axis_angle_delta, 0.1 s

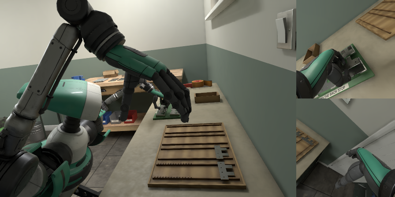R 554 -350 1174, -1 0 -100, 100 0 -1, 96, tips 15 -12 123, 21 106 124, 4 106 125, -13 107 122, -28 104 102. L 442 548 892, 4 -11 -99, -100 2 -4, 9, tips 18 -30 107, 18 -63 108, 7 -45 65, -10 -42 57, -21 -41 52. Base. Camera 628 -729 1304, -20 95 -25, 98 17 -13

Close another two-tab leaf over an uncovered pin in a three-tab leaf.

right position: 0.0 0.0 0.0
left position: -0.8 0.0 -0.2; rotation: -0.80 0.60 0.00 1.3; gripper: 0.5; thumb: 0.0 -0.1 -0.2; index: 0.0 0.4 -0.2; middle: 0.0 0.0 0.0; ring: 0.0 0.0 0.0; little: 0.0 0.1 0.1
base: 0.0 0.0 0.0
